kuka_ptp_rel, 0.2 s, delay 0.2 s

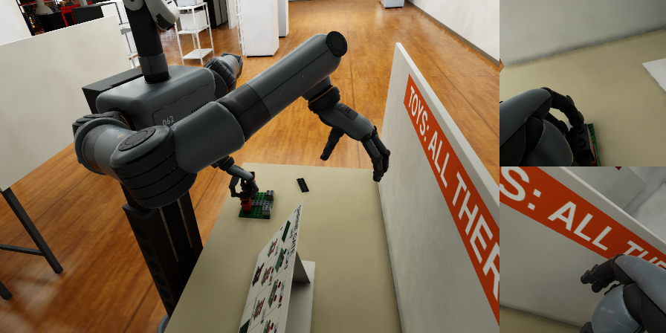R joints 94 42 -63 95 -113 91 -109, 537 50 1238, 0 0 -100, 100 0 0, 96, tips 17 -13 122, 29 106 123, 6 107 125, -18 107 121. L joints -55 76 -53 126 -76 -54 162, 103 225 853, 17 -33 -93, -84 -55 4, 13, tips 18 -26 106, 26 -67 108, 6 -45 64, -14 -43 56. Torso joints 765. Base. Camera 675 -517 1606, -49 68 -55, 84 53 -9

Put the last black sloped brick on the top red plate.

R: PTP_REL {A1 0.07, A2 -0.10, A3 0.00, A4 -0.19, A5 0.02, A6 0.02, A7 -0.08}
L: PTP_REL {A1 0.31, A2 0.69, A3 -0.41, A4 0.41, A5 0.23, A6 -0.38, A7 0.20}
L: GRIP(0.0)
